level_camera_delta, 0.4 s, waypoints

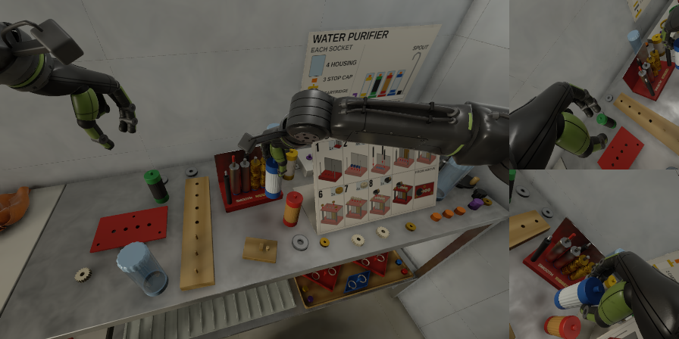R 53 369 403, 10 99 5, -38 -1 93, 37, tips 15 21 124, 24 74 125, 6 72 125, -10 42 56, -22 42 51. L -242 222 324, 0 100 1, -20 1 -98, 35, tips 15 -22 124, 24 -72 126, 6 -72 125, -10 -40 66, -21 -39 60. Base. Head 2 43. Camera 1403, 0 69 72, 100 0 0

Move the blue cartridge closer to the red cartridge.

R511514507499512500485t501520495i499489498m500491497r500500500l500500500 L500501500t500500500i500500500m500500500r500500499l500500500 B500500500
